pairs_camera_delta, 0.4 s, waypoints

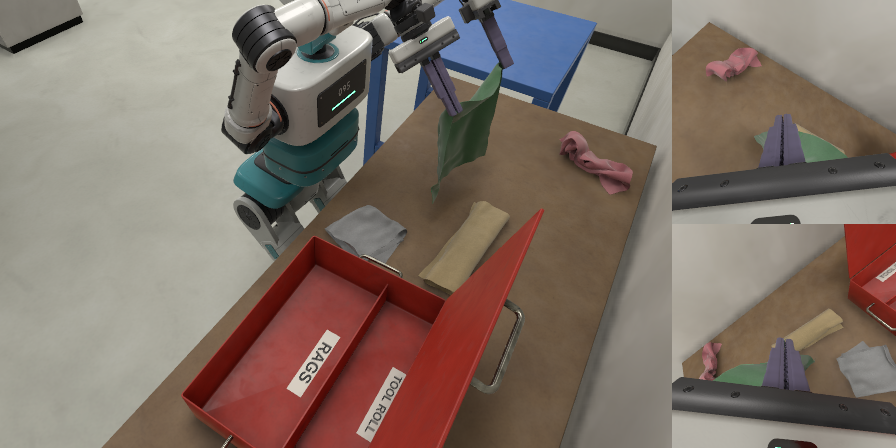R 246 -241 953, 51 81 29, -86 49 14, 2. L 398 -380 1071, 51 81 28, -9 38 -92, 2. Base. Camera 904, 1 -65 -76

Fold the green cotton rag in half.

R: rotation rx=+0.0 ry=+0.1 rz=+0.0 grip=-1 | L: rotation rx=+0.0 ry=+0.1 rz=+0.0 grip=-1 | base forward=+0 left=+0 turn_left=+0.0
